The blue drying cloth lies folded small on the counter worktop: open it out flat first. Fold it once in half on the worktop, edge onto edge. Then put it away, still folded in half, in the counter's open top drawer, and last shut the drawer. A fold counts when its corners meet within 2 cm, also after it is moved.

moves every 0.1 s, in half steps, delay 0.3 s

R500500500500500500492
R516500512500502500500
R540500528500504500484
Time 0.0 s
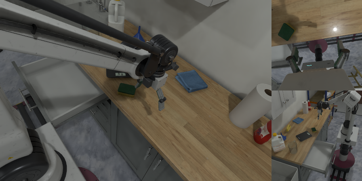C549 R528637360500600500566500425126e437519296

R573500549500506500500
R597500565500508500485
R611500574500510500500
R617498580500510500484
R619500581500510500500
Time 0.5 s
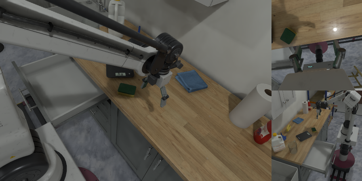C549 R535637364500600500564500423106e441519299

R619502581502510499483
R620506582502512499500
R619510581501512497489
R619518581501512497500
R617526580501510497495
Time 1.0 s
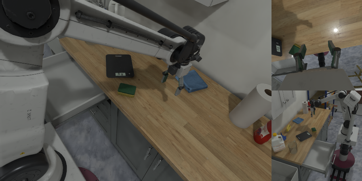C549 R557637380499600500559500419075e461525312

R616536578502508499500
R613546577500508500495
R609558575
R607566571502506499497
R598566567501506497500
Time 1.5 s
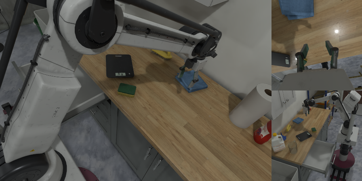C549 R582642397499600500552500415059e484541328

R587560559501506497500
R565546544
R539528526
R517514511502502499500
hold
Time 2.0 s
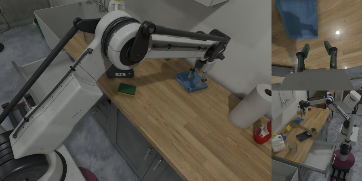C549 R600654410500600499549500413056e500560340

hold
R500500500
hold
R496514502500502500500
R493536504500506500500
R489556508500510500500
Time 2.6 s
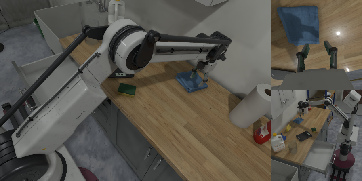C549 R602656412500600500548500412056e501562341

R489566508500512500500
R490562508500510500500
R493554504
R495544503
R498540501
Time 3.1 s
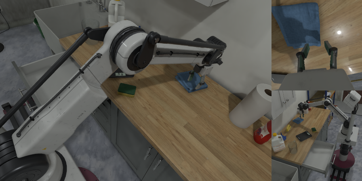C549 R601665413500600500543500410056e502565342

R498532501
hold
hold
R500502500
hold
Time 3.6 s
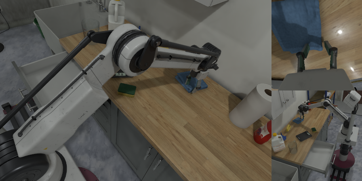C549 R600672413500600500542500409056e503567344

hold
R500500500500500500460
R500500500500500500460
R500500500500500500460
R500500500500500500461
hold
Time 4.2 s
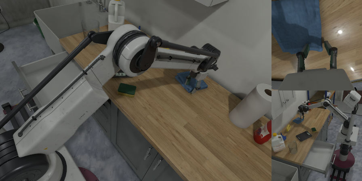C549 R600673413500600500542500409047e504567344

hold
R500500500500500500497
hold
hold
hold
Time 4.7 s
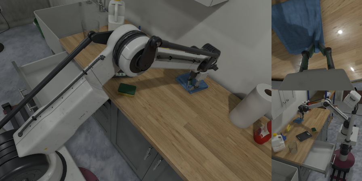C549 R600673413500600500542500409007e504567344

R480492481
R461482462500498500509
R432480435500494500500
R411482417500488500507
R398490405498484501500
R391492400498482501500
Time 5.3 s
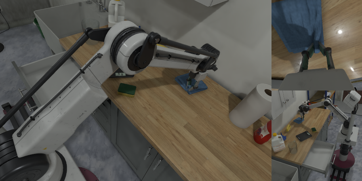C549 R597671410500600501542500409007e502564342

R390494399498482501500
R390494396498482501500
R390494396499480503500
R390494396499480503500
R389496397499480503500
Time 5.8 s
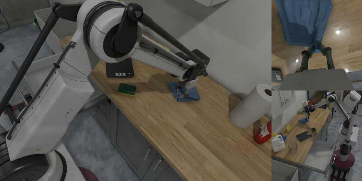C549 R576669390501600501553500415007e487543330

R389496397498480501500
R389496397498482501500
R391494398498482501500
R398494405498482501500
R408496416498484501500
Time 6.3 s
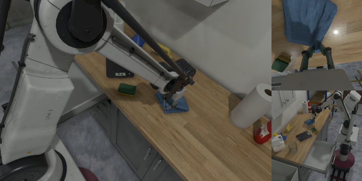C549 R555668369501600501563500423007e473531318

R436498442
hold
R486500487
hold
hold
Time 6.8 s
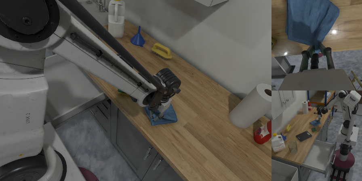C549 R539667355501600500570500428007e462525310

R500500500500498500500
hold
hold
hold
R503490501500512500500
R505482502500524500500
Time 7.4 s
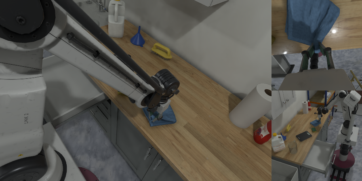C549 R538668354500600500571500429007e461525309

R511472503500536500500
R514468504500544500500
R515464506500548500500
R514464504500550500500
R514462504500552500500
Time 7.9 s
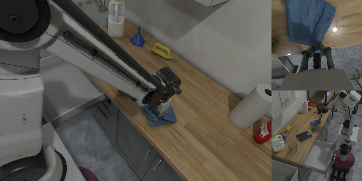C549 R540664354500600500559500419007e459524308

R514464504500552500500
R517464507500552500500
R518466508500550500500
R521466509502550499500
R523468508502550499500
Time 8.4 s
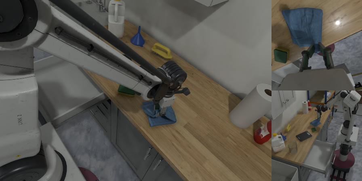C549 R542658355500600500531500405007e457523306

R526468511500552500500
R529468511500552500500
R534468516500552500500
R539468517500550500500
R545470519500550500500
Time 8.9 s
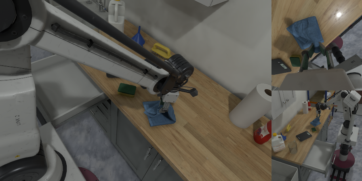C549 R547651357500600500494500400007e456523306

R548472521500550500500
R551474522499552498500
R555476525499552498500
R557480526499552498500
R559484525502550499500
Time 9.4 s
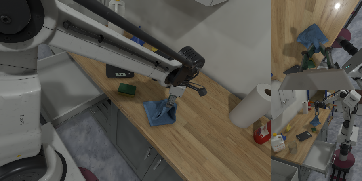C549 R555645361499600500461500408007e460524307

R558490523502550499500
R561494524502550499500
R565502524500552500500
R570508523500552500500
R573516521500552500500
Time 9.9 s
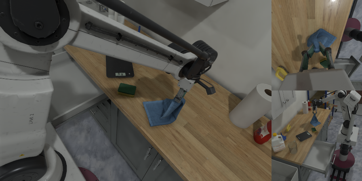C549 R565642365500600500435500424007e465526310

R573522521499550498500
R575530520499550498500
R575534520499550498500
R572538520502550499500
R570542516502552499500
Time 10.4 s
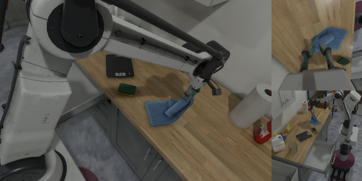C549 R580645370500600500411500454007e478534316

R573550517502552499500
R579560516500550500500
R584574516500550500500
R584584516499550498500
R579582523499544498500
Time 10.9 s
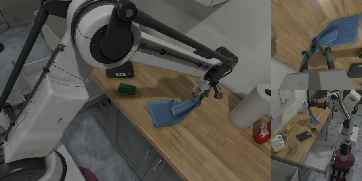C549 R595653374500600500401500486007e491543321

R573574533499538498500
R568558545500530500500
R560542551500522500517
R541526541
R520512523501506497530
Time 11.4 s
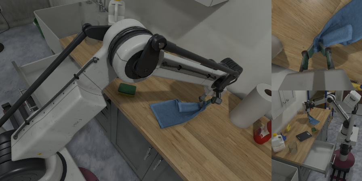C549 R610668379499600500401500515007e505558328

R505502509
R496490500
R489466497
R481440494
R477420495
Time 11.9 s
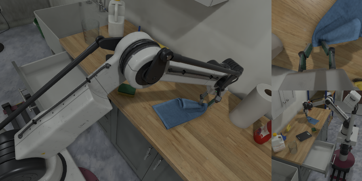C549 R614671384500600500402500521037e509564331

R477418495
R482440496
R489464497
hold
hold
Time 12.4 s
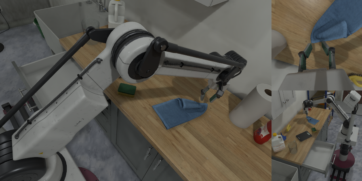C549 R611658383500600500402500521037e503557328

hold
hold
R478502498500478500500
R455504497500454500500
R432504496500428500500
R420504496500414500500
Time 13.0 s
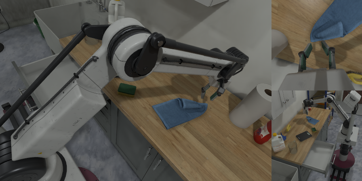C549 R610656383500600500402500520037e502555328

R413506495498406501500
R409504495498404501500
R409504495499404503500
R410504494499404503500
R410506494501404502500
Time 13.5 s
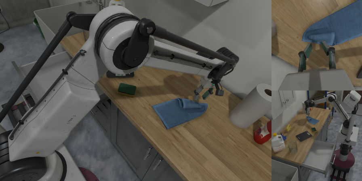C549 R599657382501600500402501478037e495548326

R409506495500402500500
R409506495500402500500
R409506495498402501500
R410506494498404501500
R409504495499404503500
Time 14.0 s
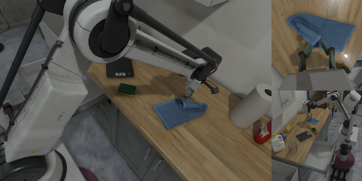C549 R581658381501600500436501423037e485540324

R410504494499404503500
R410504494501404502500
R416506496500408500500
R425504496500418500500
R446504498498442501500
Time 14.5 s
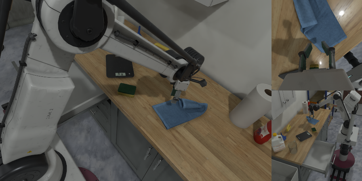C549 R563659380500600500495500400037e475533321

hold
hold
hold
R497500499501498502500
hold
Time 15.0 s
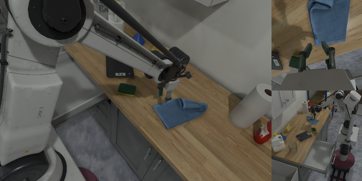C549 R550660379500600500544500410037e467529319

R500500500
hold
R506500499500502500500
R534500500500510500500
R566500500500518500503
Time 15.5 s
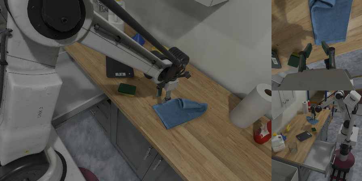C549 R550660379500600500545500411037e467529318

R606498501500528500503
R631498501500534500503
R644498501499538498500
R649504501499538498500
R631522501499532498500
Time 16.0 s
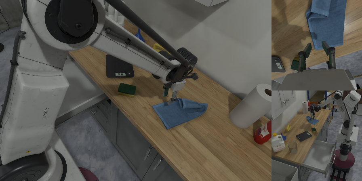C549 R560660379499600500536500407041e472532320

R606542501501522497500
R569554501
R539552501501506497500
R517548502
R505544502
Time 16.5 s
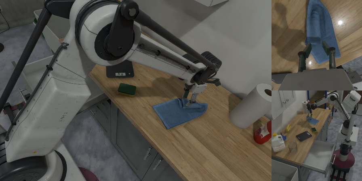C549 R585663380500600500516500401041e488542325

hold
R500518500
hold
hold
hold
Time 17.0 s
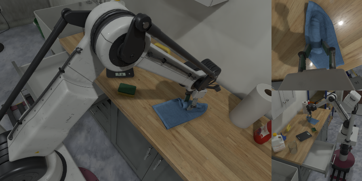C549 R589672380500600500514500401041e494548327

hold
hold
R500500500500500500468
hold
hold
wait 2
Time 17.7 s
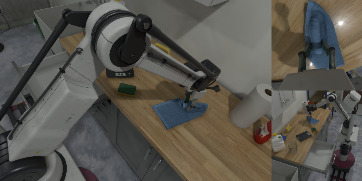C549 R589672380500600500514500401035e495548327

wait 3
R500500500500500500490
hold
hold
R500502500500500500496
hold
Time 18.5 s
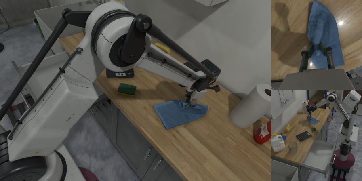C549 R589672380500600500514500401012e495548327

R500502500500500500495
R501496502500504500500
R502488508500514500500
R504478516500526500500
R505470525500538500500
R507464530500546500500
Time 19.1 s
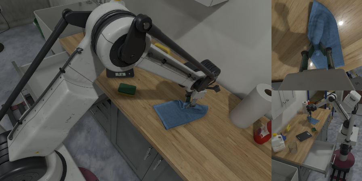C549 R589672380500600500514500401011e495548327

R509464534500550500500
R512470534500552500500
R516478533500552500500
R517488532500552500500
R518496529500552500500
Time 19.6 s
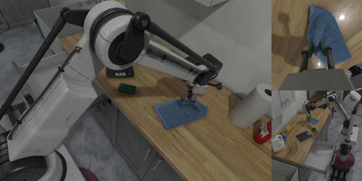C549 R590667385500600500490500400011e494548328

R520504528502552499500
R522512527502552499500
R523516526502552499500
R523522526500552500500
R523526526500552500500
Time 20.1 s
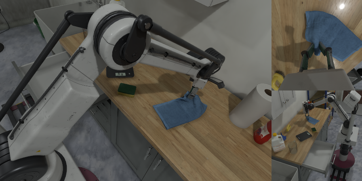C549 R593664391500600500454500411011e496551332

R526528527500552500500
R525526525500550500500
R524524523500546500500
R520520519500538500500
R512514514502526499500
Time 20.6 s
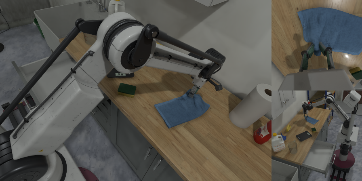C549 R598669396500600500427500432011e501558335

hold
hold
hold
hold
hold
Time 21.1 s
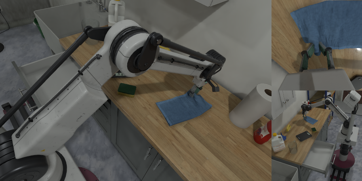C549 R601672399500600500415500448011e503561337

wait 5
R500500500498502501500
hold
hold
R500500500500500500515
R502502499
R503504501500500500534
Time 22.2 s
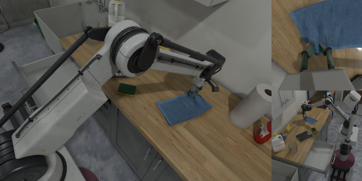C549 R601672400500600500414500449011e503561337

R504506503
R504502503500500500535
R504482503
R501458502
R493432499500494500500
R479418495500484500500
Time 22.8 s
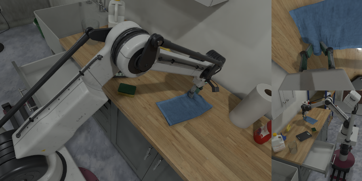C549 R601672400500600500414500448028e503562337

R462430489500464500500
R445454482500446500497
R430478477500434500500
R422494474500428500497
R418500472500426500500
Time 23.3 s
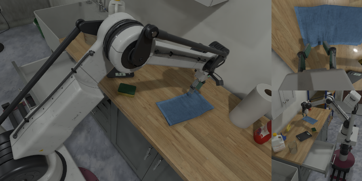C549 R598660399500600500420500440046e499556335

R417502473500426500500
R417502473500426500500
R416502471498426501497
R416504471498426501500
R417504470498426501500
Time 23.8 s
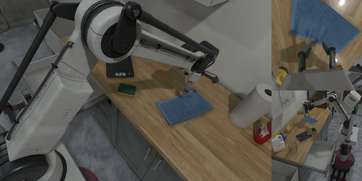C549 R583659394501600500457500410043e489545330

R417504470499426503500
R418502472501426502500
R422502474501430502500
R430502477500438500497
R450502484498456501500
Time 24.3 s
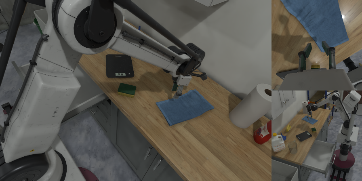C549 R565659387500600500511500401040e477536325

hold
hold
hold
hold
hold
